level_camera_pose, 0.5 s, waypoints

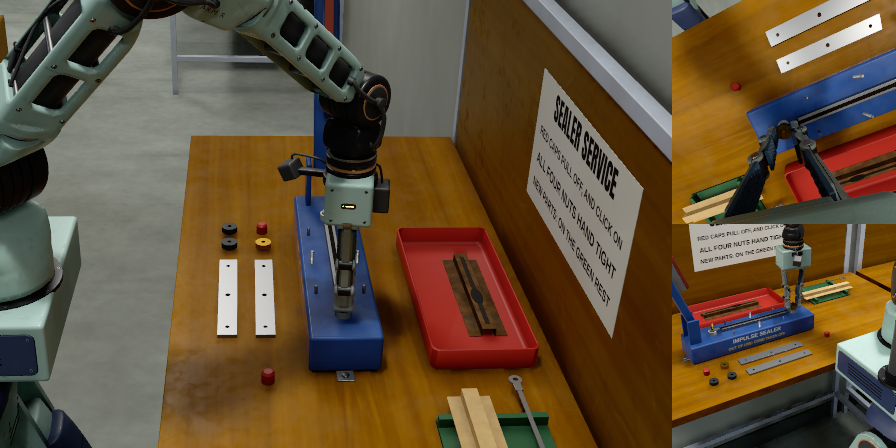R 41 707 1132, 0 100 0, 5 0 100, 23. Base. Camera 806, 2 47 88, 100 -4 0
R510677533500600500505500600023 B500500500

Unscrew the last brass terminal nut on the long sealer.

R510677533500600500503500600033
